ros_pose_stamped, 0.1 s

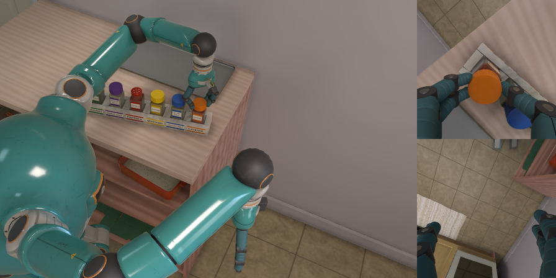R 510 -252 1150, 0 0 -100, 0 100 0, 126, tips 0 -75 146, 12 74 147, -12 74 147. L 469 304 995, 0 0 -100, -92 -40 0, 36, tips 0 26 145, 12 -27 146, -12 -28 147. Base. Camera 361 -663 1947, 10 64 -76, 99 -6 8
right_pose: {position: {x: 0.5098, y: -0.2520, z: 1.1502}, orientation: {x: 0.000, y: -1.000, z: 0.000, w: 0.000}}
right_gripper: {position: 0.1261}
right_thumb: {thumb_x: 0.0000, thumb_y: -0.0749, thumb_z: 0.1456}
right_index: {index_x: 0.0115, index_y: 0.0736, index_z: 0.1467}
right_middle: {middle_x: -0.0115, middle_y: 0.0736, middle_z: 0.1467}
left_pose: {position: {x: 0.4687, y: 0.3036, z: 0.9947}, orientation: {x: 0.837, y: -0.547, z: 0.003, w: 0.001}}
left_gripper: {position: 0.0364}
left_thumb: {thumb_x: 0.0000, thumb_y: 0.0262, thumb_z: 0.1452}
left_index: {index_x: 0.0115, index_y: -0.0269, index_z: 0.1463}
left_middle: {middle_x: -0.0115, middle_y: -0.0277, middle_z: 0.1465}
base: {forward: 0.0000, left: 0.0000, turn_left: 0.000}

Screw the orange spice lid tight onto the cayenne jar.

right_pose: {position: {x: 0.5095, y: -0.2520, z: 1.1501}, orientation: {x: 0.000, y: -1.000, z: 0.000, w: 0.000}}
left_pose: {position: {x: 0.4683, y: 0.3041, z: 0.9948}, orientation: {x: 0.784, y: -0.621, z: 0.003, w: 0.001}}
left_gripper: {position: 0.0217}
left_thumb: {thumb_x: 0.0000, thumb_y: 0.0072, thumb_z: 0.1391}
left_index: {index_x: 0.0115, index_y: -0.0105, index_z: 0.1417}
left_middle: {middle_x: -0.0115, middle_y: -0.0127, middle_z: 0.1428}
base: {forward: -0.0001, left: 0.0001, turn_left: 0.000}
